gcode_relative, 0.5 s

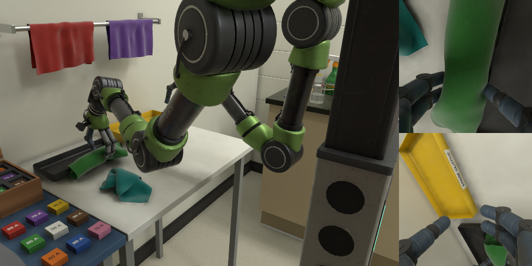R 588 -272 172, 58 0 -82, -77 34 -54, 39, tips 0 -29 146, 12 28 146, -12 28 147. L 673 2 58, -8 0 -100, 100 5 -8, 46, tips 0 31 145, 12 -32 146, -12 -32 146. Base. Camera -184 681 549, 52 -77 -37, -83 -56 2

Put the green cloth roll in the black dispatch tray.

T1 G91 G1 X0.0 Y0.0 Z0.0 A0.0 B0.0 C0.0 S39.4
T2 G91 G1 X36.1 Y1.9 Z-5.4 A-0.3 B8.1 C-0.9 S30.8
